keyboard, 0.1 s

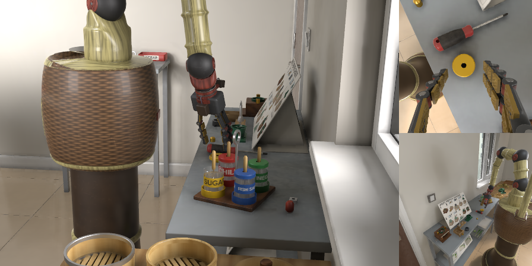R 57 527 1679, 19 93 32, 86 0 -50, 68. Camera 603, 0 29 96, 100 -1 0

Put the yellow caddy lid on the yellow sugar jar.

> w1
